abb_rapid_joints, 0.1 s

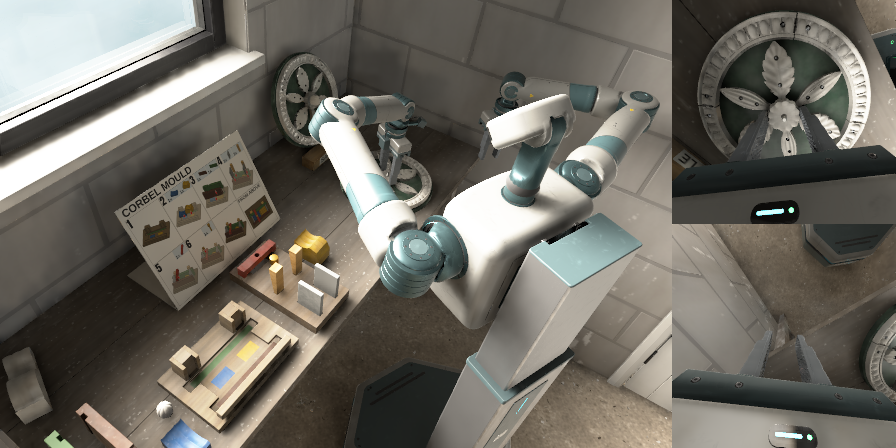R joints 106 78 -110 114 -89 85 -127, 485 -483 88, 0 0 -100, 30 96 0, 41. L joints 98 -7 -111 74 105 -71 160, 600 -148 42, 0 0 -100, -99 11 0, 56. Torso joints 690. Base. Camera -373 756 1116, 57 -42 -71, -53 -84 7
T_ROB_R: MoveAbsJ [106.2,77.7,-109.8,114.4,-88.8,84.6,-126.8], vmax, fine, tool0;
T_ROB_R: g_MoveTo 41.4;
T_ROB_L: MoveAbsJ [98.2,-6.6,-111.4,73.8,104.6,-70.9,160.1], vmax, fine, tool0;
T_ROB_L: g_MoveTo 56.0;
Set_torso [689.6];
Set_base [0.0,0.0,0.0];

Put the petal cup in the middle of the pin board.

T_ROB_L: MoveAbsJ [98.1,-6.6,-111.4,73.8,104.6,-71.0,159.6], vmax, fine, tool0;
T_ROB_L: g_MoveTo 67.0;
